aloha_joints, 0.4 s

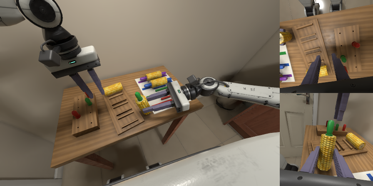R joints 44 78 -66 123 -36 35 -83, 372 -107 66, 15 93 -34, 99 -15 1, 42. L joints 124 26 -114 97 123 -75 67, 442 79 130, -2 -10 -99, -11 99 -10, 34. Torso joints 276. Base. Head -16 49. Camera 145 -21 422, 64 -18 -75, -27 -96 0
[2.161, 0.450, -1.994, 1.697, 2.152, -1.308, 1.176, 0.27, 0.769, 1.354, -1.144, 2.142, -0.636, 0.615, -1.454, 0.33, 0.276, 0.000, 0.000, 0.000, -0.272, 0.848]

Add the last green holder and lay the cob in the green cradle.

[2.148, 0.496, -2.069, 1.666, 2.068, -1.347, 1.091, 0.27, 0.905, 1.324, -1.142, 2.209, -0.757, 0.598, -1.199, 0.30, 0.276, 0.000, 0.000, 0.000, -0.271, 0.848]
